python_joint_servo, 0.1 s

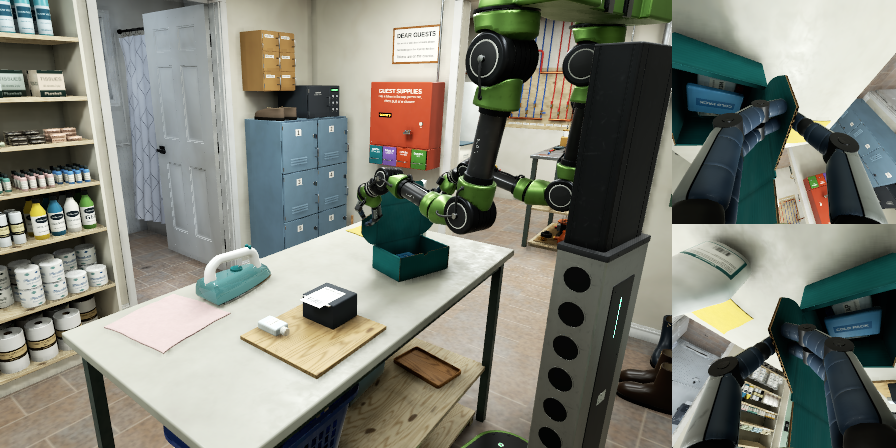R joints -4 -4 106 -17 -45 -135, 586 -182 199, 40 21 -89, -84 47 -27, 0, tips 0 -9 144, 12 5 145, -12 9 146. L joints -7 2 99 -7 -42 -148, 618 134 199, 35 -28 -89, 92 29 27, 0, tips 0 8 144, 12 -5 145, -12 -10 147. Torso joints 841. Base. Camera -554 1192 671, 75 -59 -29, -61 -79 0
right.servo_j([-0.073, -0.069, 1.848, -0.299, -0.778, -2.362])
right.gripper.move(0.000)
right.move_thumb(0.000, -0.009, 0.144)
right.move_index(0.012, 0.005, 0.145)
right.move_middle(-0.012, 0.009, 0.146)
left.servo_j([-0.117, 0.035, 1.735, -0.113, -0.736, -2.586])
left.gripper.move(0.000)
left.move_thumb(0.000, 0.008, 0.144)
left.move_index(0.012, -0.005, 0.145)
left.move_middle(-0.012, -0.010, 0.147)
torso.move(0.841)
base.move(0.000, 0.000, 0.000)

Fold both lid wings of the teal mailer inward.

right.servo_j([-0.129, -0.060, 1.860, -0.461, -0.915, -2.138])
right.move_thumb(0.000, 0.012, 0.133)
right.move_index(0.012, -0.010, 0.138)
right.move_middle(-0.012, -0.010, 0.137)
left.servo_j([-0.166, 0.039, 1.753, -0.306, -0.850, -2.335])
left.move_thumb(0.000, -0.012, 0.133)
left.move_index(0.012, 0.009, 0.137)
left.move_middle(-0.012, 0.009, 0.137)
